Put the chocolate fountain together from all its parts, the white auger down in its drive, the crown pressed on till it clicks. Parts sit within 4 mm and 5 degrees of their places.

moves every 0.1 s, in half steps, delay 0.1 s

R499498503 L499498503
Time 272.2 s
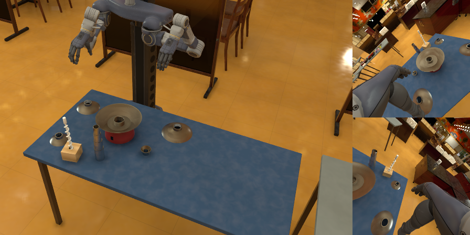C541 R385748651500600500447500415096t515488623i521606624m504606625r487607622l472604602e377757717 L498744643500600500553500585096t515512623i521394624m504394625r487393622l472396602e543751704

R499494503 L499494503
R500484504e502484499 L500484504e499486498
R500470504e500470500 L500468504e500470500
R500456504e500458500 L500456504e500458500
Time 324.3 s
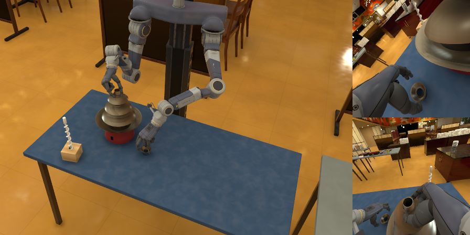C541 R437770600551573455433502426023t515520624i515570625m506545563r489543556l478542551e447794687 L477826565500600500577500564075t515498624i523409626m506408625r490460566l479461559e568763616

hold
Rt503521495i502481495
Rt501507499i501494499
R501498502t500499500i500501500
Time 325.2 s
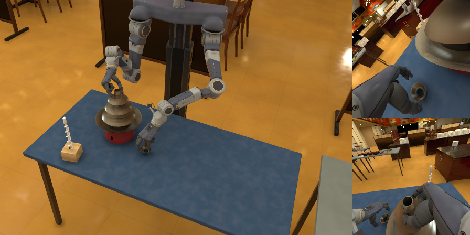C541 R437770601551573455433502426030t516515625i516575625m506545563r490543556l478542551e448794687 L477826565500600500577500564075t515498624i523409626m506408625r490460566l479461559e568763616

R456458535501500502500m500500506r500498507l501498506
R442450537502500504500t500508500i500494500m500499508r500499507l501499506
R433462501509498511500t500514500i500488500m500499506
R427482458517498519500i500488500e425456446
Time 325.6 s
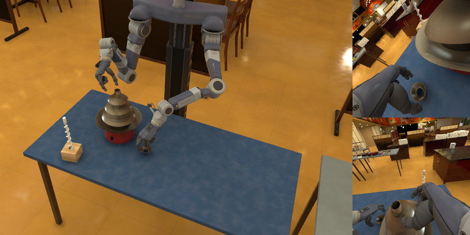C541 R426761607549575456433501426034t515513625i515580625m506544572r490541564l479539558e441792682 L477826565500600500577500564075t515498624i523409626m506408625r490460566l479461559e568763616

R430498431519498522500t500505499i500496499m500500501e433452447
R433506423519498524500i500498500
R437506418519498524500t500501500i500497500
R437506418519500524500t500508499i500490499m500500498r500500498l500500498
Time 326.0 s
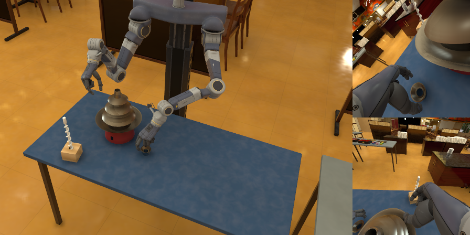C541 R410762592537588469434501425022t515521624i516572625m506544574r490541566l479539559e426782670 L477826565500600500577500564075t515498624i523409626m506408625r490460566l479461559e568764616

R437508418518500525500t500501500i500499500m499500500r500500501l500500501
R437508418518498527500l500500501
R437510418518498527500t500497501m500500501
R439510418518498525500
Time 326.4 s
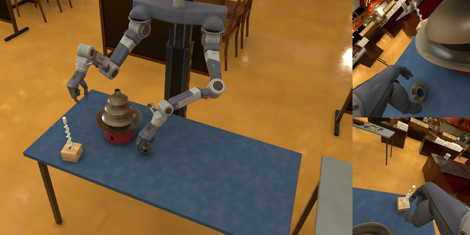C541 R395764575521596484435501424018t515523624i516569625m506544574r490541566l478539560e418769659 L477826565500600500577500564075t515498624i523409626m506408625r490460566l479461559e568764616

R440510419518500525500i499501500
R445508426517500523500
R460506444513498518500
R472504462506498515500
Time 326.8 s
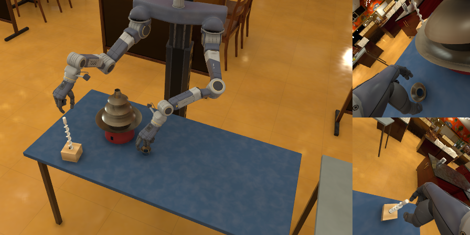C541 R382766558505600498436502423020t515523625i515571625m506544574r490541566l478539560e415753648 L477826565500600500577500564075t515498624i523409626m506408625r490460566l479461559e568764616

R487502480502500510500
hold
R503500501
hold
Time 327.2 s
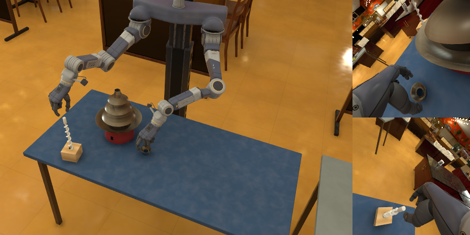C541 R379766555500600500436500423020t515523625i515571625m506544574r490541566l478539560e416747644 L477826565500600500577500564075t515498624i523409626m506408625r490460566l479461559e568764616

hold
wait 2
R503500503
hold
hold
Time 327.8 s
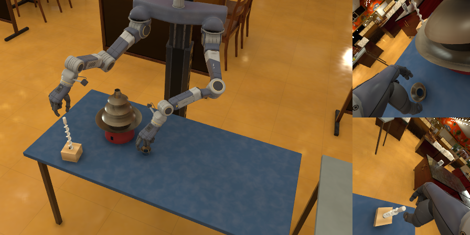C541 R379767555500600500436500423020t515523625i515571625m506544574r490541566l478539560e416747644 L477826565500600500577500564075t515498624i523409626m506408625r490460566l479461559e568764616

hold
Rt500499500i500502501m500500501
Rt500492501i500510502m499499510
Rt500480502i504522502m498512533
Rt500474500i505523500m498542547
Rt500474497i505522497m500555539
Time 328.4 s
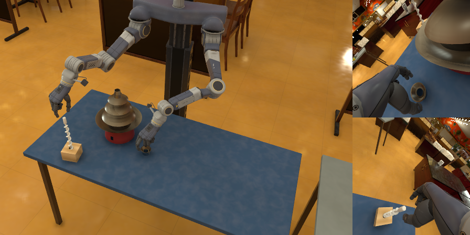C541 R379767555500600500436500423033t515515626i516581628m506543587r490541566l478539560e416747644 L477826565500600500577500564075t515498624i523409626m506408625r490460566l479461559e568764616

Rt500483496i506514497m502545518
Ri504509498m502524503
Rt500496499i503504499m501513499
Rm500508500
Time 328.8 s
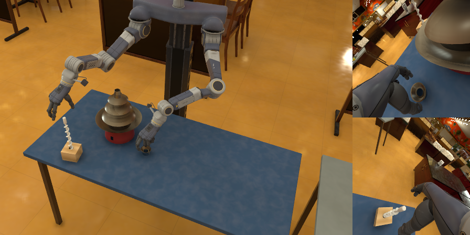C541 R379767555500600500436500423096t515489623i523604625m506598626r490541566l478539560e416747644 L477826565500600500577500564075t515498624i523409626m506408625r490460566l479461559e568764616

Rm500505500
hold
hold
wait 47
R502506504496500502500t500514502i500492501m500492500
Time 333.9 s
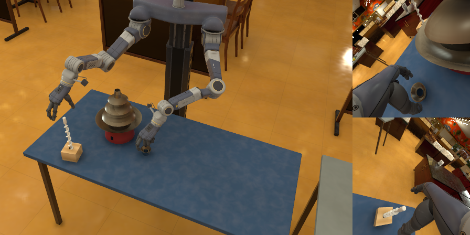C541 R379767555500600500436500423096t515488623i524604625m506606625r490541566l478539560e416747644 L477826565500600500577500564075t515498624i523409626m506408625r490460566l479461559e568764616

R504516505491500504500t500517502i500488501m500488500
R504530505491500504500t500515501i500490500m500489500
R504540505493500503500t500503500i500503498m500495500e500534520
R503540503495500502500t500503500i500502499m500495500
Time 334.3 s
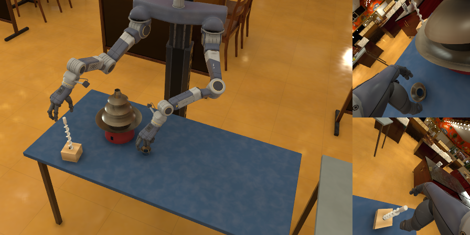C541 R379771555498600495436495423076t515503625i523592627m506596625r490541566l478539560e416753647 L477826565500600500577500564075t515498624i523409626m506408625r490460566l479461559e568764616

R503532503t500505500i500498500m500495500
R503516501t500504500i500496500m500495500
Rt500503500i500497500m500495500
Rt500503500i500497500m500495500
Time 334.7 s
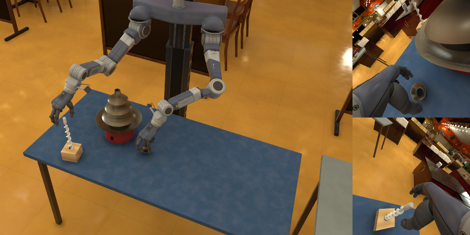C541 R379778555497600493436492423069t515507625i524592626m506590625r490541566l478539560e417758650 L477826565500600500577500564075t515498624i523409626m506408625r490460566l479461559e568764616

Ri500497500m500495500
Ri500497500m500495500
Rt500503500i500497500m500495500
Ri500497500m500495500
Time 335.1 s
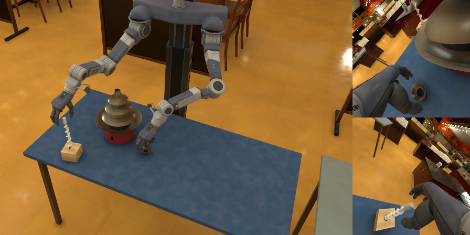C541 R379778555497600493436493423062t515510625i523589626m506584626r490541566l478539560e417757650 L477826565500600500577500564075t515498624i523409626m506408625r490460566l479461559e568764616

Rt500503500i500497500m500495500
Rt500503500i500497500m500495500
Rt500503500i500496500m500495500
Rt500503500m500495500
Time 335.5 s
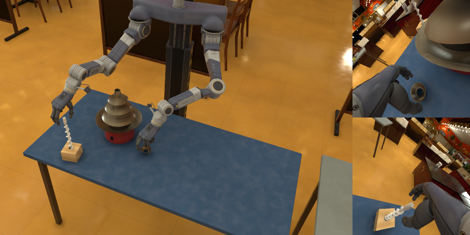C541 R379778555497600493436493423054t515513625i523585626m506578626r490541566l478539560e417757650 L477826565500600500577500564075t515498624i523409626m506408625r490460566l479461559e568764616

Rt500504500i500496500m500495500
Rt500504500i500496500m500495500
Rt500504500i500496500m500495500
Rt500504500i500495500m500495500
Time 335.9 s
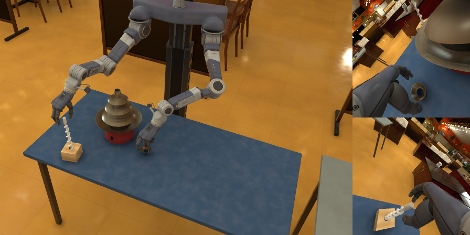C541 R379778555497600493436493423044t515517625i523581626m506572626r490541566l478539560e417757650 L477826565500600500577500564075t515498624i523409626m506408625r490460566l479461559e568764616

Rt500505500i500495500m500495500
Rt500505500i500494500m500495500
Rt500505500i500494500m500495500
Rt500505500i500494500m500494500
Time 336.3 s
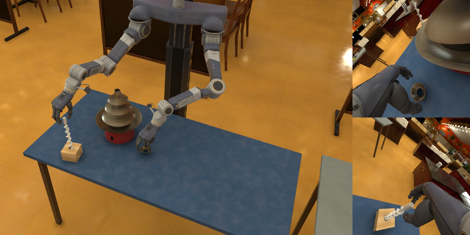C541 R379778555497600493436493423033t515522625i523575626m506566626r490541566l478539560e417757650 L477826565500600500577500564075t515498624i523409626m506408625r490460566l479461559e568764616

Rt500506500i500494500m500494500
Rt500506500i500494500m500494500
Rt500506500i500493500m500494500
Rt500505500i500493500m500494500
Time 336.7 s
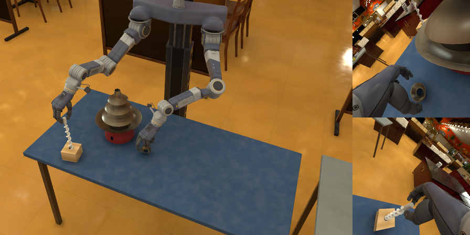C541 R379778555497600493436493423019t515528625i523567626m506558626r490541566l478539560e417757650 L477826565500600500577500564075t515498624i523409626m506408625r490460566l479461559e568764616

Rt500506500i500493500m500494500
Rt500506499i500493499
Rt500506499i500493499
R502494504t500506498i500496498m500498498r500500499l501500499
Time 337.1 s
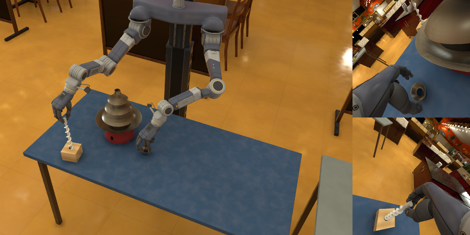C541 R379778555497600493436493423007t515534625i524560626m506552626r490541566l478539560e417757650 L477826565500600500577500564075t515498624i523409626m506408625r490460566l479461559e568764616

R502476504t501512496i499494498m500495497r500500497l501500497
R501456502t503518493i498491496m500493495
R501434502m500494497r500500497
R502422504i497488496m500497499r500500497l501500497
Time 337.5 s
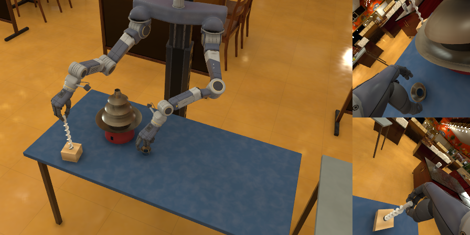C541 R379773555497600493436492423002t514537624i525560626m506548623r490541564l479539558e416755649 L477826565500600500577500564075t515498624i523409626m506408625r490460566l479461559e568764616

R502416504t503514495m499496498
R504414505500498500500m499496498r500500497
R510412507500494500500r500500497l500500498
R515410513500488500500
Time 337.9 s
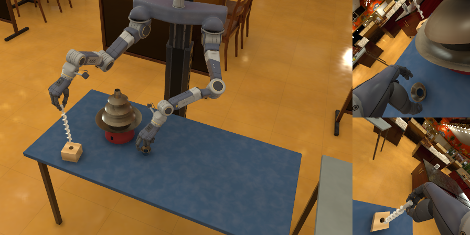C541 R379756555497600493437492423001t514538624i524560626m506546623r490540561l479539555e414746645 L477826565500600500577500564075t515498624i523409626m506408625r490460566l479461559e568764616

R524408520501480502500t504515495r500501497l500500498
R532408527501474502500
R541408532500470500500e487456499
R544410535500466500500i498487495r500501498l500501499
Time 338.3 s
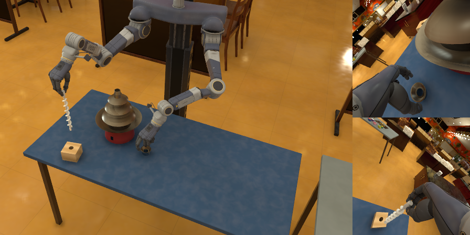C541 R384737559497600492448492415001t515537624i524560626m506546623r490541558l479539553e413737643 L477826565500600500577500564075t515498624i523409626m506408625r490460566l479461559e568764616

R547412536500462500500
R547414536500462500500
R548416538500464500500
R549420537500464500500t505515495r499501499l500501499
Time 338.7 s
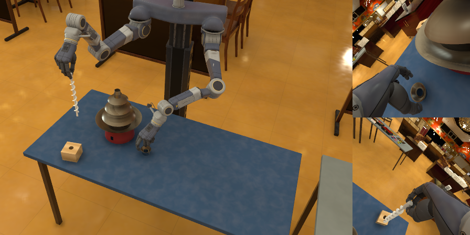C541 R393718566499600492473492404000t515537624i525560626m506546623r490542556l478540552e410728643 L477826565500600500577500564075t515498624i523409626m506408625r490460566l479461559e568763616

R553428540500462500500
R554436542500462500500
R557448545500462500500
R562458547500464500500
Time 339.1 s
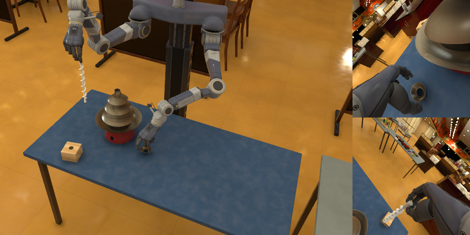C541 R404702575501600491500491400001t515537624i525560626m506546623r489543556l478541551e411718643 L477826565500600500577500564075t515498624i523409626m506408625r490460566l479461559e568763616

R565466548500464500500e496486506
R566474550500462500500e478484521
R568486555500464500500e469492529
R572498558502464499500e468498532
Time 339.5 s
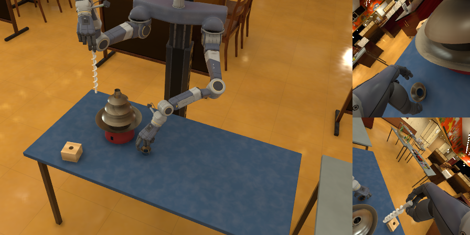C541 R417694585502600491528491405001t515537624i525560626m506546623r489543556l478541551e409715644 L477826565500600500577500564075t515498624i523409626m506408625r490460566l479461559e568764616

R573508557501464497500i496486495l500501500e473508527
R572512553501466497500e476512526
R558514542501474497500e482508519
R541510528502482499500e486506517
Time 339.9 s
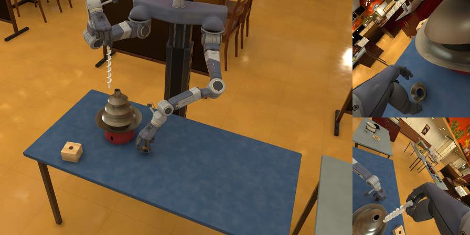C541 R432695597504600492553491415001t515537624i524560626m506546623r489543555l478542551e403716650 L477826565500600500577500564075t515498624i523409626m506408625r490460566l479461559e568764616

R522506514
R508502508
R503498503499500498500
hold
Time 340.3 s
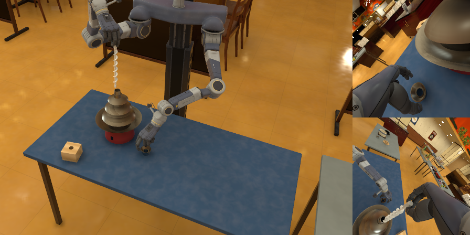C541 R438697601505600493559492420001t515537624i523560626m506545622r489543555l477542551e401716652 L477826565500600500577500564075t515498624i523409626m506408625r490460566l479461559e568764616

R501500502
R497508497502496495500
R495514494502494490500e491514510
R497524493500494491500e483514521
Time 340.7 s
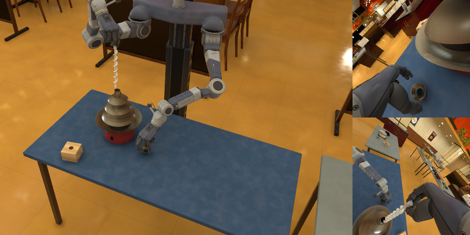C541 R437698600507600494560491421001t515537624i523560626m506545622r489543555l477542551e401717652 L477826565500600500577500564075t515498624i523409626m506408625r490460566l479461559e568764616

R497530497e482518523
R501532502e482520523
R503530503500500500500e482514528
R505524502e485508524
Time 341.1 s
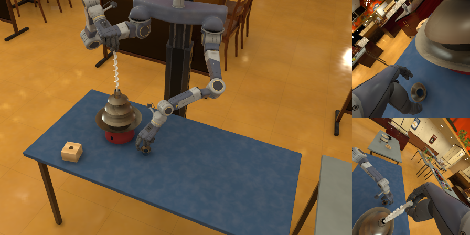C541 R436704599511599494562489422001t515537624i523560626m506545622r489543555l477542551e397721658 L477826565500600500577500564075t515498624i523409626m506408625r490460566l479461559e568763616

R505520502e491506515
R506518504e491508515
R505516506e493508514 Le496502500
R502510505e495504509
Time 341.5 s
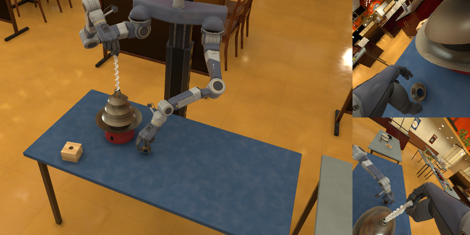C541 R437709599511599494562489422001t515537624i523560626m506545622r489543555l477542551e395723662 L477826565500600500577500564075t515498624i523409626m506408625r490460566l479461559e568764616

Re499504503
R503498503
hold
R503502503
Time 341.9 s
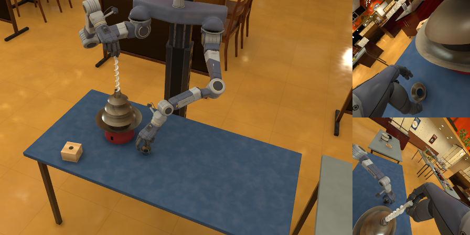C541 R437711600511599494562489422001t515537624i523560626m506545622r489543555l477542551e394723663 L477825565500600500576500564075t515498624i523409626m506408625r490460566l479461559e568764616

R503516501
R501532502500498500500
R499546503
R499554503
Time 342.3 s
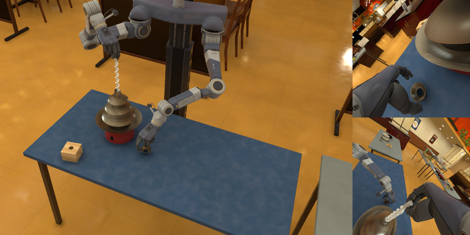C541 R437714600511599495562489423001t515537624i523560626m506545622r489543555l477542551e394727664 L477826565500600500577500564075t515498624i523409626m506408625r490460566l479461559e568764616

R501558502
R503560501e501546517
R503562503e502544519
R503562503e504546520
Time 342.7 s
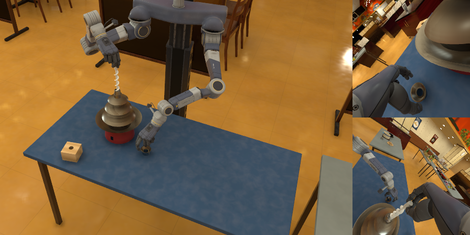C541 R437727600511599495563489423001t515537624i523560626m506545622r489543555l477542551e394737667 L477826565500600500577500564075t515498624i523409626m506408625r490460566l479461559e568764616

R503562501
R503562501
R503562503
R503558501
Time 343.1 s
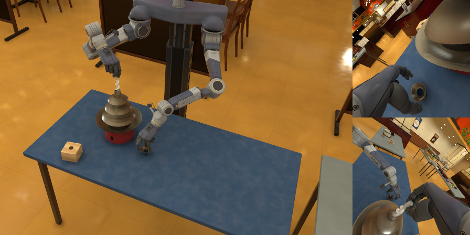C541 R437741599511599495563489423001t515537624i523560626m506545622r489543555l477542551e395748672 L477826565500600500577500564075t515498624i523409626m506408625r490460566l479461559e568764616

R501548502
R501534502
R503524503
R503520503e501510508
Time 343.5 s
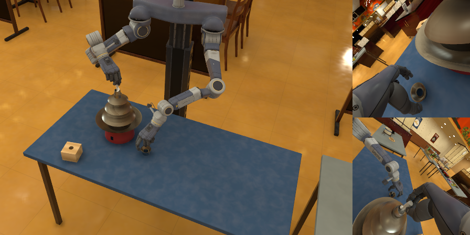C541 R437752599511599495563489423001t515537624i523560626m506545622r489543555l477542551e398756675 L477826565500600500577500564075t515498624i523409626m506408625r490460566l479461559e568764616

R503520501
R503518501
hold
hold
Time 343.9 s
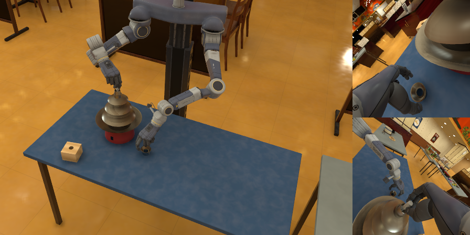C541 R437757599511599495563489423001t515537624i523560626m506545622r489543555l477542551e398758677 L477826565500600500577500564075t515498624i523409626m506408625r490460566l479461559e568764616

hold
R502502504500506500500t505516494i498484494m500497498 L503512503497500503500
R500500504500514500500t504513496i498488496 L506526504496500506500t500497500i500502499m500503500
R500500504t501504499i499496499m500499500 L506538504496498506500t500493501i500501500
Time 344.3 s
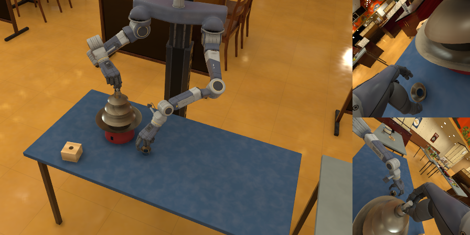C541 R437757600511599494561489422001t515537624i524560626m506545622r489543555l477542551e398759678 L477827565499600499577501564075t515498624i523409626m506408625r490460566l479461559e568765616

R502498504t500499500i499501500m500501500 L505542502t500496500i500501500m500503500e495512509
Rt500498500i499502500m500503500 L503540501498500501500t500495500i500505500m500505500
Rt500497500i500503500m500504500 L500530500t500497500i500504500m500505500
Rt500496500i500504500m500505501 L501516502t500496500i500504500m500505500
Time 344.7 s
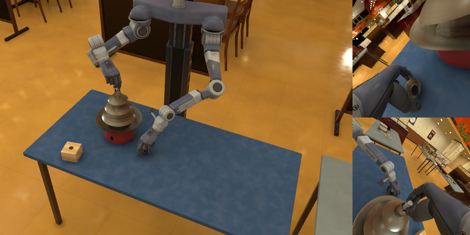C541 R437757600511599494558489419004t516535624i523562626m506546622r489543555l477542551e398759679 L478835565497600497576505565066t515493624i523411626m506412625r490460566l479461559e568768619

Rt500488500i500510499m500520502r500499504l501498503 Lt500496500i500505500m500505500
Ri500508499m500521502l501497505 Lt500496500m500505500
Ri500505499m500517502r501498507l501499503 Lt500496500i500505500m500505500
Rr500499503l501499505 Lt500496500i500505500m500505500
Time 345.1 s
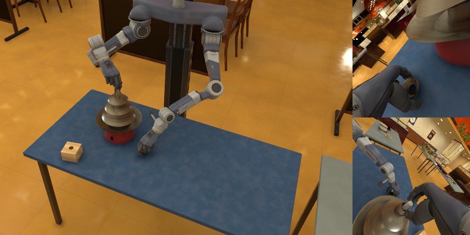C541 R437757600511599494558489419029t515524624i523571625m506566624r490542559l478540554e398759679 L478838565497600497576505565054t515488624i523418625m506419625r490460566l479461559e567768619

Rr500500502 Lt500496500i500505500m500505500
Ri500499500m500501500r500500502l501499504 Lt500496500i500505500m500505500
Rl500500502 Lt500496500i500505500m500505500
Rr500500502 Lt500496500i500505500m500505500
